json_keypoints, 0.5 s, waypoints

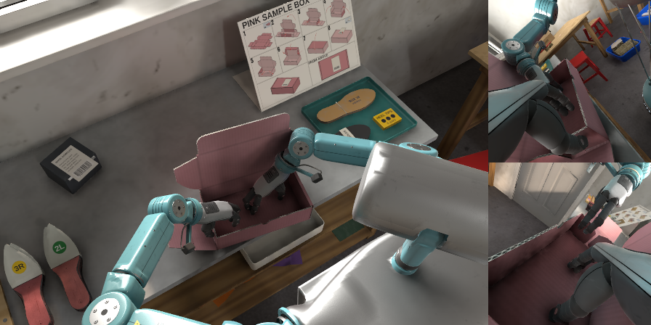R 484 -38 797, -6 2 -100, 10 100 1, 78, tips 11 2 125, 20 96 127, 4 95 125. L 460 119 847, 0 -9 -100, 2 100 -9, 50, tips 15 -14 124, 22 -79 125, 4 -80 125. Base. Camera -29 344 1931, 49 -29 -82, -51 -86 0
{"right": {"points": [491.0, -40.1, 917.1, 478.7, -86.4, 796.7, 488.4, 10.9, 798.0], "thumb": [11.4, 2.4, 124.7], "index": [20.5, 95.7, 127.1], "middle": [3.7, 94.8, 124.8]}, "left": {"points": [460.8, 130.1, 966.4, 461.1, 154.1, 843.8, 459.8, 84.6, 850.0], "thumb": [15.4, -14.5, 123.9], "index": [21.5, -78.9, 125.3], "middle": [3.7, -79.6, 125.4]}, "base": [0.0, 0.0, 0.000]}

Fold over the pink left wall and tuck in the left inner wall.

{"right": {"points": [489.2, -44.8, 907.4, 475.5, -92.5, 786.7, 486.1, 9.6, 788.8], "thumb": [14.7, -1.8, 124.6], "index": [20.8, 99.7, 125.6], "middle": [3.8, 95.6, 125.1]}, "left": {"points": [468.8, 118.2, 932.0, 469.2, 153.0, 813.3, 468.3, 93.4, 810.8], "thumb": [15.5, -15.3, 124.0], "index": [21.5, -69.9, 125.3], "middle": [3.7, -70.6, 125.4]}, "base": [-0.1, 0.0, 0.000]}
